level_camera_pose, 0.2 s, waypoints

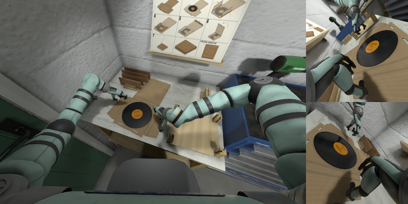R 29 549 306, -7 99 12, -51 -14 85, 26, tips 14 13 90, 13 67 91, 5 37 63. L -216 548 428, 13 99 0, -99 13 -7, 27, tips 14 -12 90, 13 -67 92, 5 -37 62. Base. Head 1 49. Camera 593, 0 80 60, 100 0 0
R507637327493599512449486585026t500500500i500500500m500500500 L446637357513599500401513493027t500500500i500500500m500500500 B500500500 E500500

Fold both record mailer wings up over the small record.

R507637327493599512449486585027t499500500m500500499
